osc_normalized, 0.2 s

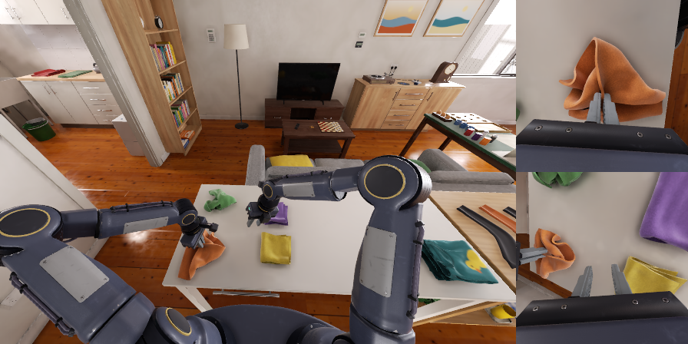R 445 43 972, -1 34 -94, 35 -88 -32, 32. L 383 260 897, 0 -3 -100, -98 18 -1, 4. Base. Camera 57 6 1596, 75 4 -66, 5 -100 0

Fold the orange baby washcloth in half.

[0.000, 0.000, 0.000, 0.000, 0.000, 0.000, 0.42, -0.003, -0.001, 0.010, 0.000, 0.000, 0.000, 1.00, 0.000, 0.000, 0.000]
